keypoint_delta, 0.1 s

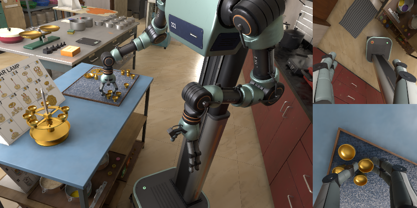R -230 704 1132, 0 100 0, -97 0 -26, 27, tips 0 -22 146, 12 22 147, -12 23 147. L 153 545 529, 0 100 0, -43 0 90, 126, tips 0 75 145, 12 -74 147, -12 -74 147. Base. Camera 1526, 6 55 83, 99 -10 0

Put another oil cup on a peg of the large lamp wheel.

R497468496485500493515500501t500508497i500493499m500494498 L500500500 B500500500
